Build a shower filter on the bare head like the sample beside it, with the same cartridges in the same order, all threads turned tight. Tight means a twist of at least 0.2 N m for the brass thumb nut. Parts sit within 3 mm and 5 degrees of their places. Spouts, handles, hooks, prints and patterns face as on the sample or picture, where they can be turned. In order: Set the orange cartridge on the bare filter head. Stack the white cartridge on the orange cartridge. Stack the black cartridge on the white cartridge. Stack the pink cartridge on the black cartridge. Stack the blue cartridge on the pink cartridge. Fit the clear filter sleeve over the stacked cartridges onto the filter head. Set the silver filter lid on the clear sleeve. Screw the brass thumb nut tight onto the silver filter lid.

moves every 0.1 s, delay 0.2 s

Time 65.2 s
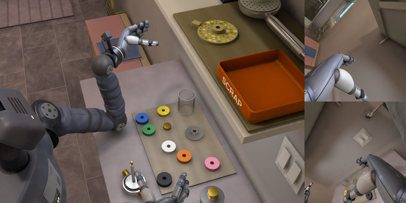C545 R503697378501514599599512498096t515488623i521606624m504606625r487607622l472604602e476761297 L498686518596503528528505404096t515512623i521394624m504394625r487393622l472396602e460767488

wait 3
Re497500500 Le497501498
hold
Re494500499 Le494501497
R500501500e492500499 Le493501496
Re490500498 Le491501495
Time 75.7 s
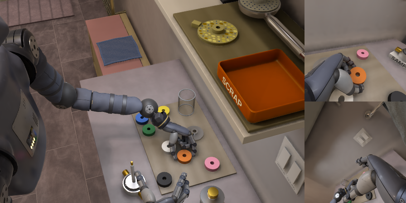C545 R503697378500514599599512498096t515488623i521606624m504606625r487607622l472604602e413721296 L527778453514576436402500479035t515489624i515420626m506456575r490460566l479461559e419723480

L491475497t501485498i501514498m500500497l501500497
L478470492m500500497r500500497
L466469488t502485498i502515498m500500497r500500497l501499498
L459470485m500500497l501499498
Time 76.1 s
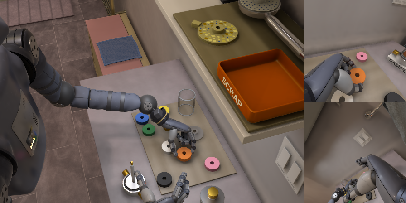C545 R503697378500514599599512498096t515488623i521606624m504606625r487607622l472604602e413721296 L525772453514576436402500479031t514485624i515422625m506456572r490460564l479461557e416723482

L456472484t501485498m500500497r500500497l500500498
L456473484m500500497l500500498
L456473484m500500497r500499497l500500498
L457473484499500500500
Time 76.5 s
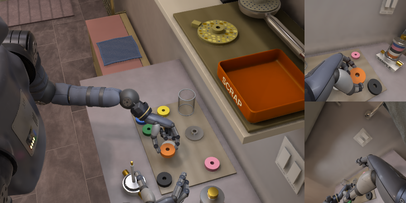C545 R503697378500514599599512498096t515488623i521606624m504606625r487607622l472604602e413721296 L508759447514576436402500479031t515485624i516423625m506456568r490460561l479460554e398722484

L458474484m500500497r500499498l500499498
L459476484e462490490
L467480488e469491491
L478486492m500499499r500499499l500499499e480491495
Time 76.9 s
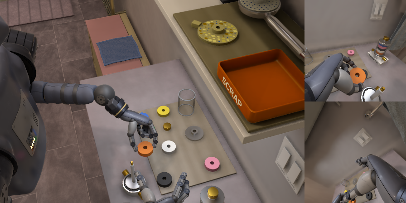C545 R503697378500514599599512498096t515488623i521606624m504606625r487607622l472604602e413721296 L489747440514576436402500478031t515485624i516423625m506456565r490459558l479460552e379717483

L489493495e490494498
L497498498e497498500
Lt502485498r499499499e500500501
hold
